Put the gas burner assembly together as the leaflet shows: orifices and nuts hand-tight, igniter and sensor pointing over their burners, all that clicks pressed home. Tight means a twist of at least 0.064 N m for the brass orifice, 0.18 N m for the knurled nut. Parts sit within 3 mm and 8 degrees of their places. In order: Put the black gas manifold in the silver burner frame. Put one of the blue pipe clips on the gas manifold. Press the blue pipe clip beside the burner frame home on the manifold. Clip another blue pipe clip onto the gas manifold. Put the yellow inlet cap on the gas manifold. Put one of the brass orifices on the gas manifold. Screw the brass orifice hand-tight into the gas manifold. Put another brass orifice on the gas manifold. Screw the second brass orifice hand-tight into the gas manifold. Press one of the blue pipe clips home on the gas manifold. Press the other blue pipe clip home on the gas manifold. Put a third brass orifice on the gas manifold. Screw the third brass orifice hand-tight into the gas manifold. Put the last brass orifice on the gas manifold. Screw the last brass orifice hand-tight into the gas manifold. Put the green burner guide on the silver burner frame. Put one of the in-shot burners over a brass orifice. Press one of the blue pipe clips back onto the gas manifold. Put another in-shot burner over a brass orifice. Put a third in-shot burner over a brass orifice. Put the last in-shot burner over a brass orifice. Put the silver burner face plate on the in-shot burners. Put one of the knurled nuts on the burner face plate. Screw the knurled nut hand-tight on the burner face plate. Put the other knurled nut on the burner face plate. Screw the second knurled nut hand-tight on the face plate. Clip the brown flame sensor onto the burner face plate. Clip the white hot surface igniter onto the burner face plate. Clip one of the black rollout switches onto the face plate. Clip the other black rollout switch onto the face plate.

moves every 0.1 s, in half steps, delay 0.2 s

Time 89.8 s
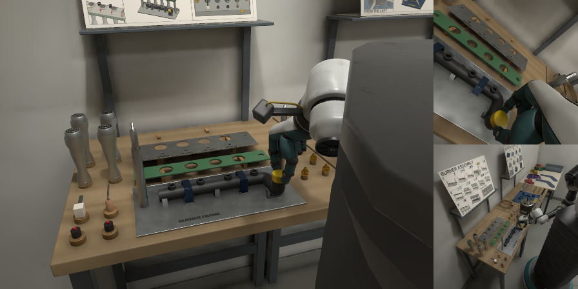C526 R531579380500600500473500596011t518528624i518563625m507545562r490543556l478542551e609525320

Rt501511497i500489497
Rt500499500i500501500
Rt500498500i500503500
Rt501496500i501504500
Rt500492500i500508500m500499504r500499502l500499501
Rt498493500i498508500m500498507r500498506l501498505
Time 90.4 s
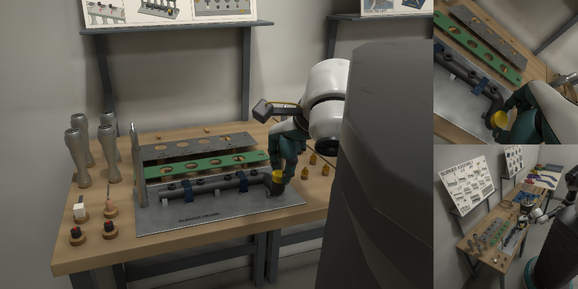C526 R531579380500600500473500596014t517526624i518566625m507545562r490543556l478542551e608525319

Rt498496500i498505500m500499508r500499505l501499504
Rt498500500i498501500m500500506r500499503l501499506
Rm500501504r500500502
Ri499500500m500500503r500500502l500499504
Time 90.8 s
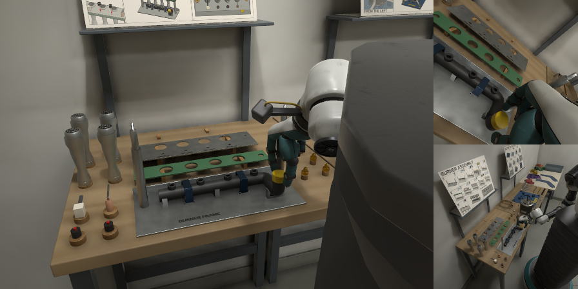C526 R530579380500600500473500596024t516519624i517573625m507543568r490541560l478540554e608525319

Rr500500502l500500502
Rr500500502
Rr500500502
R496494499
R497484497r500499501
R498474496500502500500t500502500i500498500r500499501
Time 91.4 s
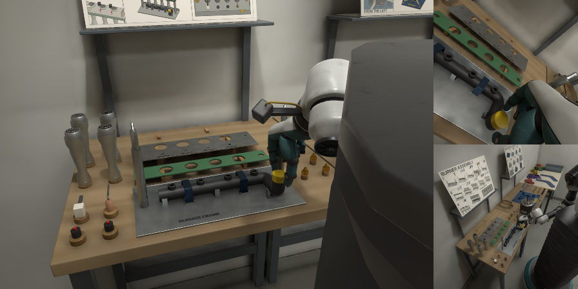C526 R530579380500600500473500596024t515519624i515574625m507543574r490541564l478539559e608525319

R513468493500504500500t500506499i500494499m500500499r500500499l500500499
R531472494501510499500t500501500i500499500m499500500r500500501l501500500
R552490497501518499500t501508499i501492499m500500499r500500499l501500499
R561508511500524500500t500499500i500501500m500500501r500500501l500500501
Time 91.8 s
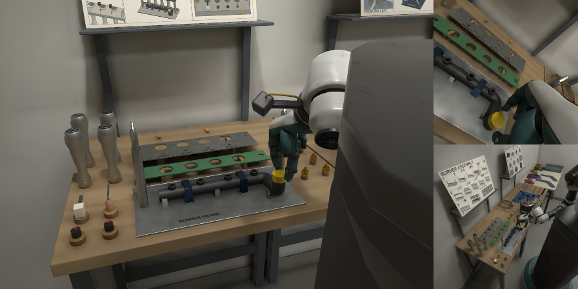C526 R531576380500600500474500597020t515522624i515571625m507543574r490540565l478539559e609524319

R556520540499528499500t500507499i500492499m500500499r500500499l500500499
R542522566499530499500t499498501i499502501m500500501r500500501l500500501
R532518586500532500500t500503500i500496500m500501500r500500499l500500499
R526516586501530499500t500497501i500504501m500501501r500500501l500500501
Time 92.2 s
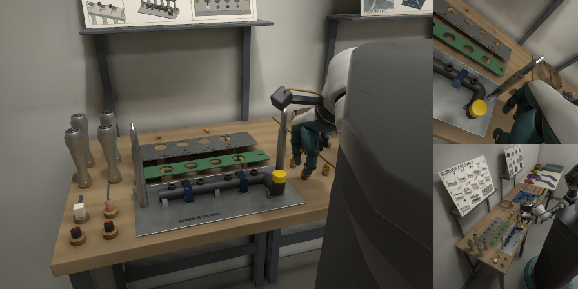C526 R542576382500600500488500599015t515525623i516568625m506543573r490540565l479539559e618518325

R521516573501526499500i500503500
R515516551501520499500m500500501
R509508525
Rt500499500
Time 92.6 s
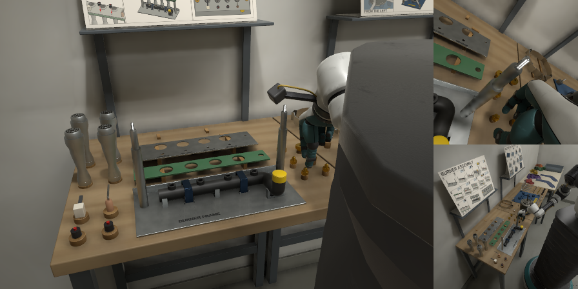C526 R548580397500600500506500600015t515526624i516568625m506544574r490540566l478539559e619513344

hold
R499498499500500500500
R497498500
hold
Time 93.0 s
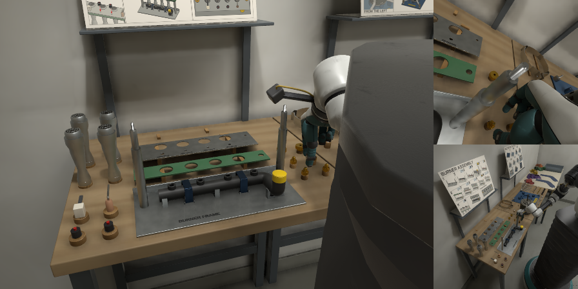C526 R550582401500600500513500599018t515524624i515570625m506544575r490540566l478539560e619513347

hold
hold
R494516497
R493536496
